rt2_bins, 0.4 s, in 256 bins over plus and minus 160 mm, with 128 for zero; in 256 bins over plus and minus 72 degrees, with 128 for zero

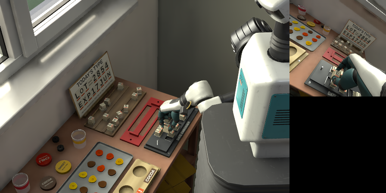R 232 -330 84, 8 10 -99, 87 -49 2, 5, tips 15 33 124, 16 63 125, 7 44 63, -10 42 56, -22 42 51. Base. Camera 333 821 1275, -1 -74 -67, -100 2 -1

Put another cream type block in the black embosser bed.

0 124 131 112 128 128 128 255 128 128 128 128 128 128 128 128 128 128 128 128 128 128 128 128 128 128
